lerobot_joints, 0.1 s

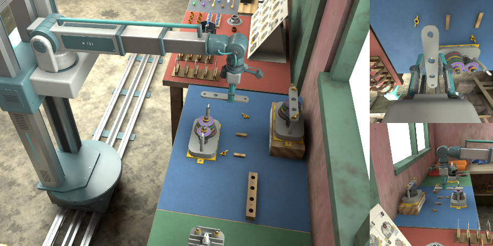R joints 5 95 138 138 0 -95 -4, 780 -65 159, 0 0 -100, -1 -100 0, 32. Torso joints 628. Camera 788 -1183 1134, -12 69 -72, 99 17 0
{"j1.pos": 5.1, "j2.pos": 95.4, "j3.pos": 137.8, "j4.pos": 137.8, "j5.pos": 0.0, "j6.pos": -95.2, "j7.pos": -4.3, "grip.pos": 33, "t1.pos": 628.1}

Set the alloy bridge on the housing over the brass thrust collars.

{"j1.pos": 6.6, "j2.pos": 97.0, "j3.pos": 131.1, "j4.pos": 131.1, "j5.pos": 0.0, "j6.pos": -96.8, "j7.pos": -30.8, "grip.pos": 19, "t1.pos": 628.2}
